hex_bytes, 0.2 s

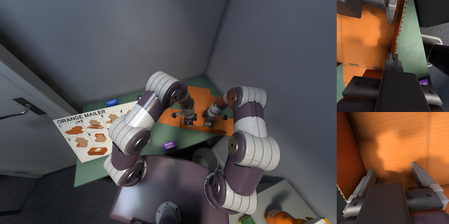R 263 721 427, -17 98 3, 19 0 98, 93. L 150 668 372, 23 97 -4, -20 1 -98, 4. Base. Head 12 54. Camera 1518, 0 81 58, 100 0 0

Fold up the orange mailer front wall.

8008008008008008000008017FE809800800800FEC800800800800800
